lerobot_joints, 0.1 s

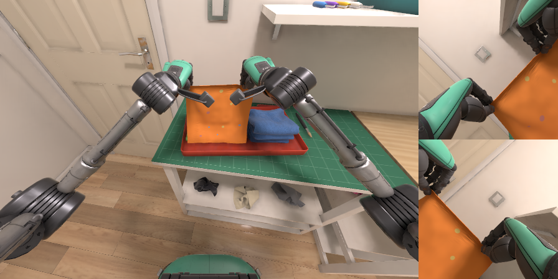R joints 53 36 -36 118 10 -63 34, 631 -120 243, 66 1 -75, 72 25 64, 0, tips 17 39 124, 22 48 125, 6 47 125, -12 47 122, -28 49 109. L joints 55 28 -41 117 1 -70 38, 625 73 235, 65 1 -76, -74 20 -64, 0, tips 16 -41 124, 22 -51 126, 7 -47 125, -13 -47 122, -27 -49 109. Torso joints 192. Base. Head 0 36. Camera 169 0 457, 68 0 -73, 0 -100 0
{"right_j1.pos": 53.0, "right_j2.pos": 36.2, "right_j3.pos": -35.5, "right_j4.pos": 118.4, "right_j5.pos": 9.8, "right_j6.pos": -62.9, "right_j7.pos": 33.7, "right_grip.pos": 0, "right_thumb_x.pos": 17.4, "right_thumb_y.pos": 39.0, "right_thumb_z.pos": 124.5, "right_index_x.pos": 22.4, "right_index_y.pos": 48.2, "right_index_z.pos": 125.0, "right_middle_x.pos": 6.0, "right_middle_y.pos": 46.8, "right_middle_z.pos": 124.8, "right_ring_x.pos": -12.5, "right_ring_y.pos": 46.8, "right_ring_z.pos": 121.6, "right_little_x.pos": -27.9, "right_little_y.pos": 49.3, "right_little_z.pos": 109.4, "left_j1.pos": 54.6, "left_j2.pos": 28.0, "left_j3.pos": -40.8, "left_j4.pos": 117.1, "left_j5.pos": 0.7, "left_j6.pos": -69.7, "left_j7.pos": 38.2, "left_grip.pos": 0, "left_thumb_x.pos": 15.9, "left_thumb_y.pos": -41.2, "left_thumb_z.pos": 124.4, "left_index_x.pos": 22.4, "left_index_y.pos": -51.4, "left_index_z.pos": 126.0, "left_middle_x.pos": 6.6, "left_middle_y.pos": -47.3, "left_middle_z.pos": 124.7, "left_ring_x.pos": -12.7, "left_ring_y.pos": -47.0, "left_ring_z.pos": 122.0, "left_little_x.pos": -27.2, "left_little_y.pos": -49.0, "left_little_z.pos": 109.1, "t1.pos": 191.7, "forward.pos": 0.0, "left.pos": 0.0, "turn_left.pos": 0.0, "pan.pos": 0.1, "tilt.pos": 36.0}

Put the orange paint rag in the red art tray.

{"right_j1.pos": 54.1, "right_j2.pos": 35.1, "right_j3.pos": -36.1, "right_j4.pos": 115.3, "right_j5.pos": 10.2, "right_j6.pos": -61.8, "right_j7.pos": 32.9, "right_grip.pos": 0, "right_thumb_x.pos": 19.5, "right_thumb_y.pos": 70.0, "right_thumb_z.pos": 109.2, "right_index_x.pos": 18.5, "right_index_y.pos": 31.1, "right_index_z.pos": 116.7, "right_middle_x.pos": 5.0, "right_middle_y.pos": 39.9, "right_middle_z.pos": 120.8, "right_ring_x.pos": -12.4, "right_ring_y.pos": 46.4, "right_ring_z.pos": 121.9, "right_little_x.pos": -27.1, "right_little_y.pos": 49.8, "right_little_z.pos": 109.4, "left_j1.pos": 56.0, "left_j2.pos": 27.8, "left_j3.pos": -41.4, "left_j4.pos": 113.8, "left_j5.pos": 1.6, "left_j6.pos": -67.8, "left_j7.pos": 38.3, "left_grip.pos": 0, "left_thumb_x.pos": 18.9, "left_thumb_y.pos": -72.0, "left_thumb_z.pos": 109.2, "left_index_x.pos": 19.0, "left_index_y.pos": -31.1, "left_index_z.pos": 116.6, "left_middle_x.pos": 5.0, "left_middle_y.pos": -39.1, "left_middle_z.pos": 119.8, "left_ring_x.pos": -12.7, "left_ring_y.pos": -46.9, "left_ring_z.pos": 122.0, "left_little_x.pos": -27.0, "left_little_y.pos": -49.5, "left_little_z.pos": 109.1, "t1.pos": 191.6, "forward.pos": 0.0, "left.pos": 0.1, "turn_left.pos": 0.0, "pan.pos": 0.1, "tilt.pos": 36.0}
